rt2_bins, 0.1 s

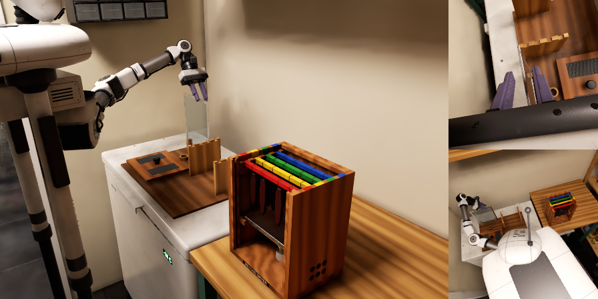R 806 117 1140, -9 -58 -81, -99 16 0, 28. Base. Camera -124 -1018 1504, 63 68 -38, 73 -69 -3

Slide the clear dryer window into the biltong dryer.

0 128 128 123 128 128 128 190 128 128 128
